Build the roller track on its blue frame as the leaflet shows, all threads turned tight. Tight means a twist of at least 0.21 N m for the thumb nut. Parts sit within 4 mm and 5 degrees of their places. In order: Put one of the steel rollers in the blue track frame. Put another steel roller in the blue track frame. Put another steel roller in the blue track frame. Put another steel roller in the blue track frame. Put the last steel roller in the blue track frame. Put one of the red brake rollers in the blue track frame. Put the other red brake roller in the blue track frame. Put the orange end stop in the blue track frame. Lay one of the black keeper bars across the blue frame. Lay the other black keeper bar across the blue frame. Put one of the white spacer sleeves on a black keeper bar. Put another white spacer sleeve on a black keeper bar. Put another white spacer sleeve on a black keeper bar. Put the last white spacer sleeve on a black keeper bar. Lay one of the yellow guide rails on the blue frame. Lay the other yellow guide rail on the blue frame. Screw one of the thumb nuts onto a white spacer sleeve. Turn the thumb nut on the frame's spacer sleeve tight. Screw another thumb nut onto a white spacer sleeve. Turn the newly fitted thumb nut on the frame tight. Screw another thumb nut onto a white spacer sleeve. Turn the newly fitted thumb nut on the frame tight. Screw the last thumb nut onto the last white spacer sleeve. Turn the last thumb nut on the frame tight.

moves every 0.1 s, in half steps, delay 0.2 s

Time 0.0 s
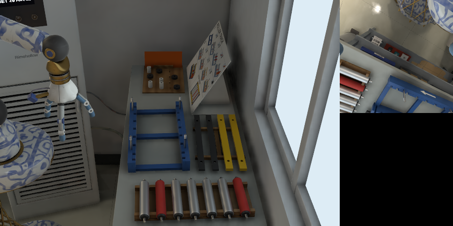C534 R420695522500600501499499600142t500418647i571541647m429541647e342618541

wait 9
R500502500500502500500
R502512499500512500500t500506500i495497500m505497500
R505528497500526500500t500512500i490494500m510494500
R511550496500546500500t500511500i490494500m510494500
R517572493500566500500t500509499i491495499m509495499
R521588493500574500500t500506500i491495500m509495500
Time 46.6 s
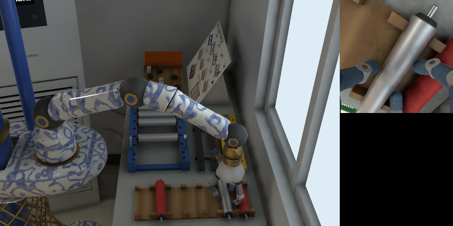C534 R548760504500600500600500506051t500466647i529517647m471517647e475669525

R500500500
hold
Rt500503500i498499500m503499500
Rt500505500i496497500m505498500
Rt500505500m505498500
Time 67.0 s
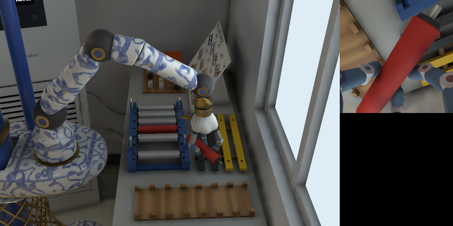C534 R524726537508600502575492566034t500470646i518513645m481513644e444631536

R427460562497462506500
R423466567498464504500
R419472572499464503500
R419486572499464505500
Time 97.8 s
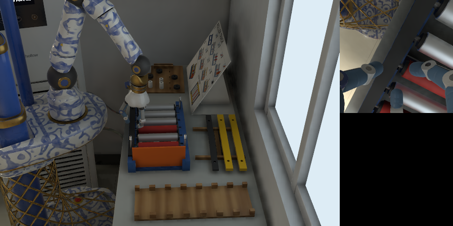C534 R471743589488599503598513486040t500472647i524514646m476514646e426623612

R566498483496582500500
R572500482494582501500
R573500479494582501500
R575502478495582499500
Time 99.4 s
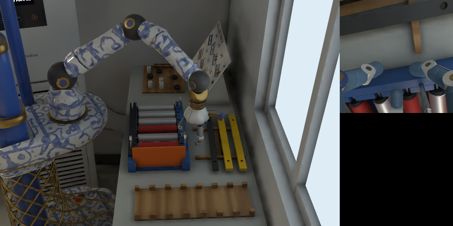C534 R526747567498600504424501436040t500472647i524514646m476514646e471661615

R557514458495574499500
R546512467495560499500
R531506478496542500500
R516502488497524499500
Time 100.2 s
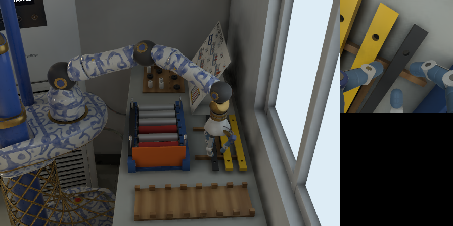C534 R542751556500600500400500500040t500472647i524514646m476514646e478676605

R497500515e499498519
R495500535e498492536
R491502565e493484560
R490504587500498500500e487480574
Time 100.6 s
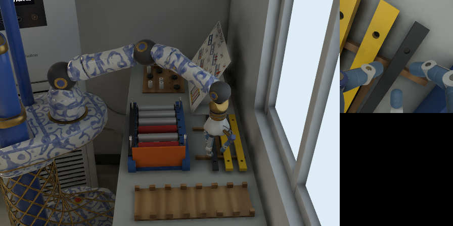C534 R542751559500600500400500500040t500472647i524514646m476514646e478676608

R491508593
R495512584
R498522557
R500532532
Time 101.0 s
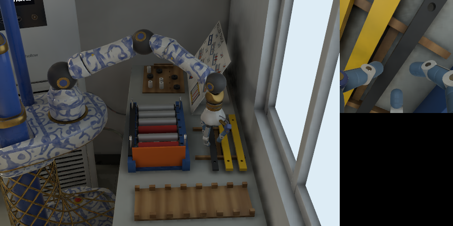C534 R540753579500600500400500499040t500472647i524514646m476514646e475672623

R501534513
R499528505
R498516501
hold
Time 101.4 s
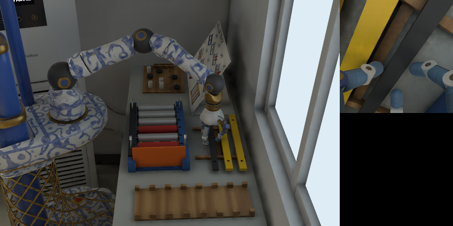C534 R540760582500600500400500499040t500472647i524514646m476514646e475674625

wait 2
Rt500505500i497497501m503498501
hold
Rt500505500i496497500m504497500
Rt500501499i498499499m501499499
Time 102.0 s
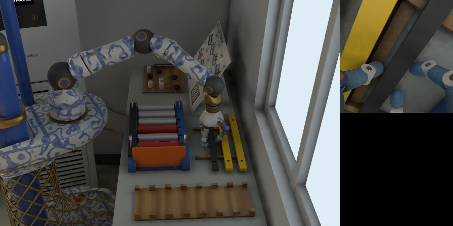C534 R540760581500600500400500499035t500475647i522513647m478513647e475675625

Rt500504498i495497497m505497497
Rt500506498i493495497m506496497
R500490500t500506498
R497474499i496496499
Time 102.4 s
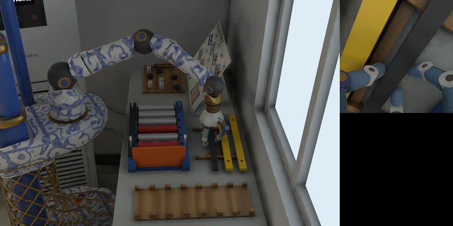C534 R540760581500600500400500499029t500476646i518511646m482512645e475675625

R486452499t500506498i498497499m502496499
R464428498500498500500
R443414498i498496499
R435410498501496502500e455430526
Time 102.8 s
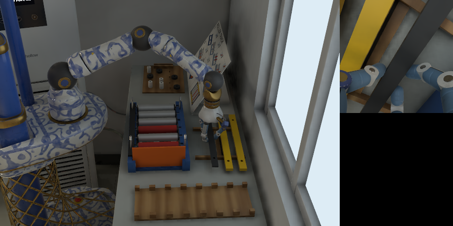C534 R535749581501600500400501498028t500476646i518511646m482512645e472668627

R429416508e448434530
R424428525501496502500e438434537
R423446542
R430472554501496502500i499495499m501496500
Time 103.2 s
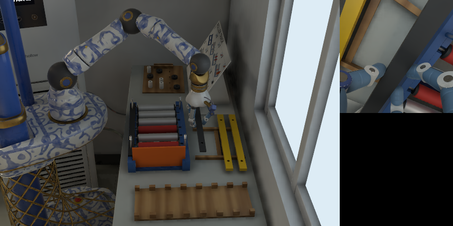C534 R520732584501600501400501496028t500476646i518511646m482511645e460653633

R448496550
R469512531
R489516513
R498510504
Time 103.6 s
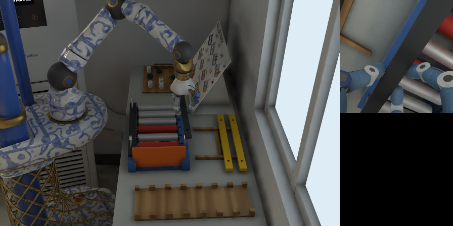C534 R511732593501600501400501495028t500476647i518511646m482511646e450646641

R498502501
R498498501501500502500i499496499m500495499
R500498500
hold
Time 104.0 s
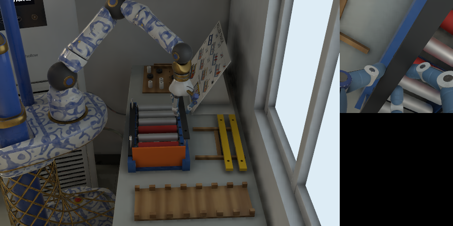C534 R511733593500600501400500495028t500476647i518511646m482511646e450646641

R500502500499500498500
R502506499500502496500
R502508499
R502510499501502497500
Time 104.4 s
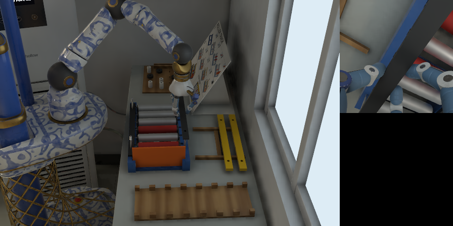C534 R511733593501600501400501495028t500476647i518511646m481511646e450646641

R500512500
R500512500
R500508500
hold
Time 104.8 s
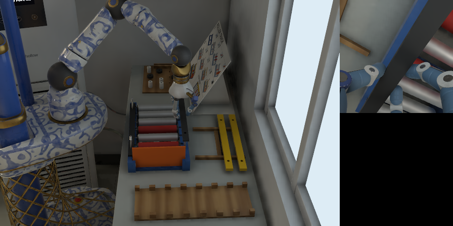C534 R511736593502600501400502496028t500476647i518511646m481511646e450646641

hold
hold
R500506500
R500514500498498501500
R500518500
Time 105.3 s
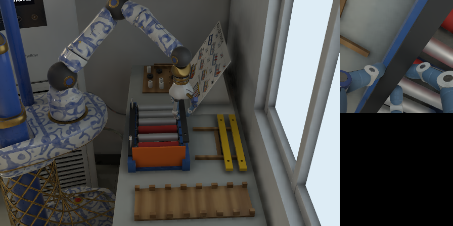C534 R511737593502600501400502496028t500476647i518511646m481511646e451647641

R500518500
R500512500
hold
hold
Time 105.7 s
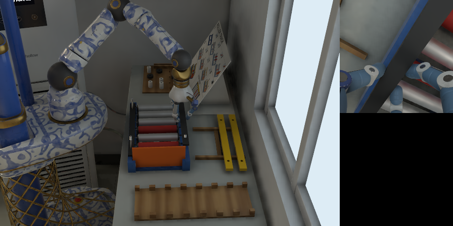C534 R511740593502600501400502495028t500476647i518511646m482511646e452648642

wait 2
R503500501
R503500498
R501500497
Rt500507497i500495499
R496498498
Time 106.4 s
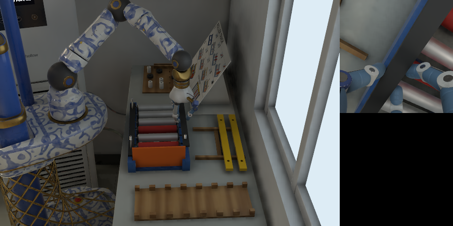C534 R511740593502600501400502495028t500476647i518511646m481511646e452648641

hold
R497500502
hold
R500500504
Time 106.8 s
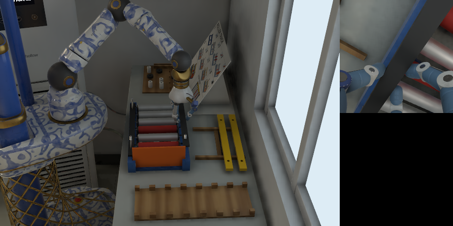C534 R511740592502600501400502495029t500476647i518510646m481511646e452648641

hold
R504500502
hold
R504498500
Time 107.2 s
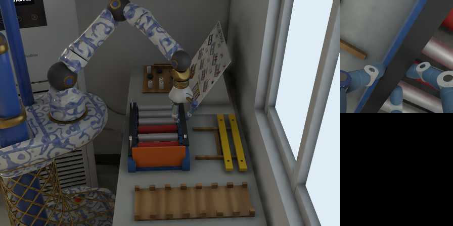C534 R511741593502600501400502495029t500476646i518510646m482511646e452648642

R501498497
R501500497
R499502498
hold
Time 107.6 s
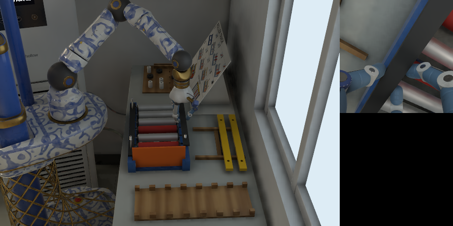C534 R511740593502600501400502495029t500476646i518511646m482511646e452648641

R498502501
hold
hold
hold
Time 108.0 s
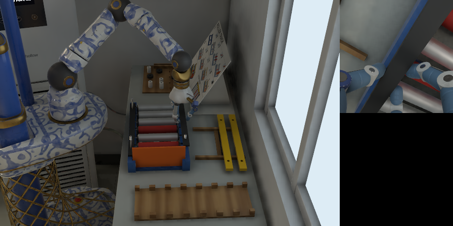C534 R511741593502600501400502495029t500476646i518511646m482511646e452649642

R500510500
R500520500
R501530497
R501532497
R500526500
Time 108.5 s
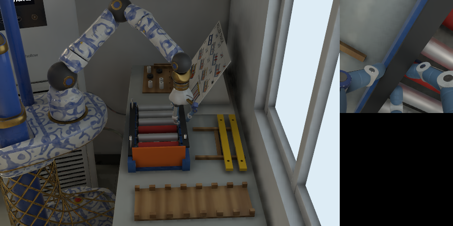C534 R511745593502600501400502495029t500476646i518511646m482511646e454650641

R500516500
R498508501
hold
hold
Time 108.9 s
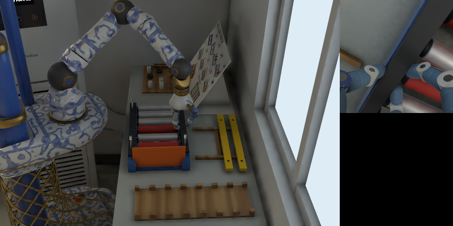C534 R511749593502600501400502495029t500476646i518511646m482511646e455652641

hold
Rt500505498i500497499m500497499
Rt500502500i500499500m500499500
Rt500499500i501500500m499500500
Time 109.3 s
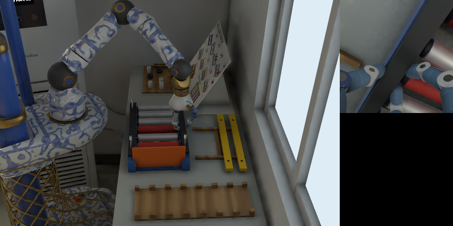C534 R511749593502600501400502495029t500476646i518511646m482511646e455652642

Rt500499500i501501500m499501500
Rt500499499i502501500m498501500
Rt500498499i503501500m497501500
Rt500495500i507503500m494503500
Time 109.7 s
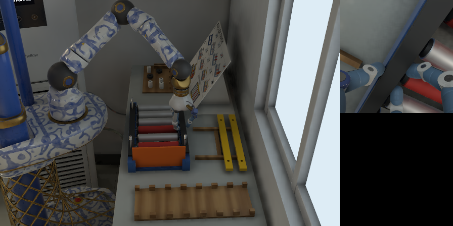C534 R511749593502600501400502495032t500474646i520512646m480512646e455652642

Rt500495500i507504500m493503500
hold
hold
R500496500
